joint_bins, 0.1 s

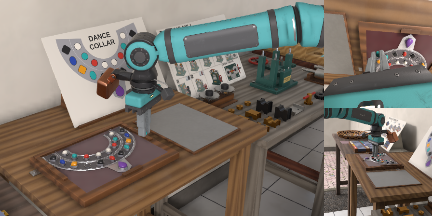R joints -19 14 89 0 77 21, 752 241 904, 0 0 -100, 3 100 0, 11. Camera 255 1126 1450, 40 -81 -43, -89 -45 1

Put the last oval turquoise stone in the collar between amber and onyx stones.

124 136 118 128 130 143 0
